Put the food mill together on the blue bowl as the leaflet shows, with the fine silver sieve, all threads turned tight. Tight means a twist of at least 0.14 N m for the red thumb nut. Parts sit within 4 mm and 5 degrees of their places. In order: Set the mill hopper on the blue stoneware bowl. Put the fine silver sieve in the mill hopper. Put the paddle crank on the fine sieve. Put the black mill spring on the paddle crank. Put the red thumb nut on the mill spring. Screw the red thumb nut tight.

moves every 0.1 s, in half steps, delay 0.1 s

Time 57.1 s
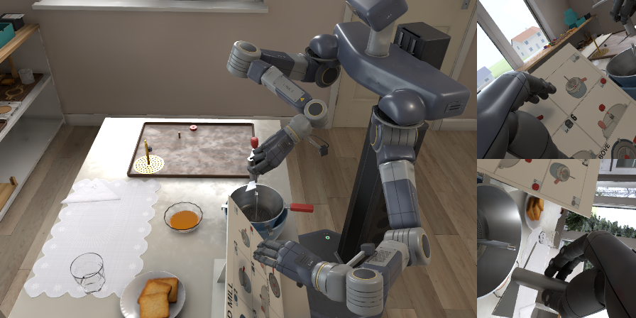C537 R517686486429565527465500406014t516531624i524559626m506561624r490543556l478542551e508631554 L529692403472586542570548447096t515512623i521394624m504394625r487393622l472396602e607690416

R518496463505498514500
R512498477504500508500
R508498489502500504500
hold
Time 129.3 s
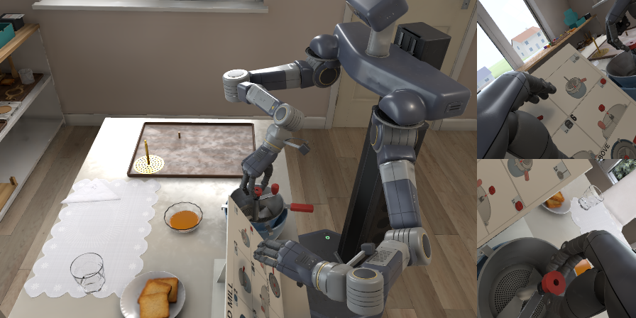C537 R518702479500600499414500448022t512529623i525565624m505567624r490543556l478542550e504660563 L529691403472586542570548447096t515512623i521394624m504394625r487393622l472396602e607690416

R502512507503548500500
R502512507501530498500
Rt511530488m499483493
hold
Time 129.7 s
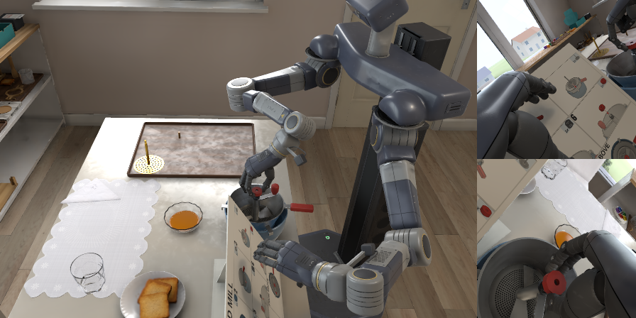C537 R519703479500600499402500482021t509530623i525564624m507568625r490543556l478542550e507661552 L529691403472586542570548447096t515512623i521394624m504394625r487393622l472396602e607690416

hold
Rt513530488
R501514506501512498500
R501514506501532498500
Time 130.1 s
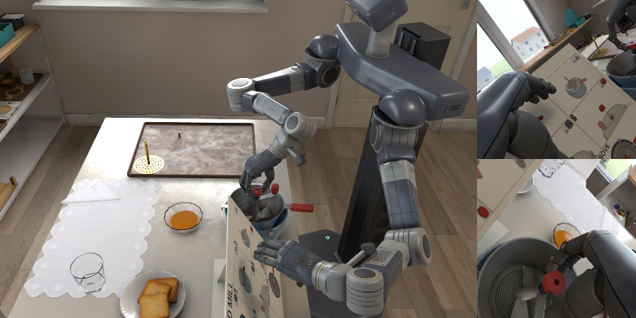C537 R519703479500600499401500483021t509530623i526564624m507568624r490543556l478542550e507661552 L529691403472586542570548447096t515512623i521394624m504394625r487393622l472396602e607691416

R501514506501542498500
R502514504501538498500
R502514507501526498500t514531488
hold
